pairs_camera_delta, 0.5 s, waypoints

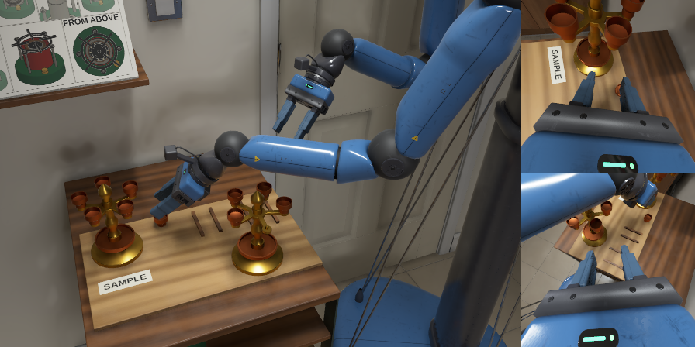R 62 -93 1164, -50 87 -2, -80 -45 39, 45. L -223 68 1156, -75 53 41, 0 -61 79, 45. Base. Camera 845, 0 -81 -59

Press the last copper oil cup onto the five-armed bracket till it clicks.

R: position x=+12 y=-23 z=+15 rotation rx=+2.2 ry=+1.5 rz=+1.3 | L: position x=-19 y=+8 z=+64 rotation rx=-1.6 ry=+6.1 rz=+0.8 | base forward=+0 left=+0 turn_left=+0.0
